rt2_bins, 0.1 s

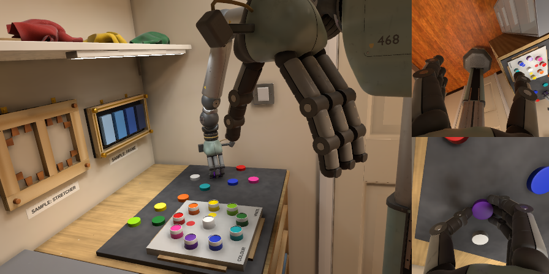R 60 -720 892, 0 1 -100, 41 91 1, 36, tips 0 -23 143, 23 22 145, 0 30 146, -23 22 145. L 485 -23 1264, 0 0 -100, 0 -100 0, 126, tips 0 76 145, 23 -74 147, 0 -74 147, -23 -74 147. Base. Camera 724 175 1357, -56 -79 -27, -80 60 -9

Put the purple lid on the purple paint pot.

0 128 128 128 128 128 128 211 128 127 128 128 128 128 128 128 128 128 128 128 128 128 128 128 128 128 0 128 128 128 128 128 128 128 128 128 128 128 128 128 128 128
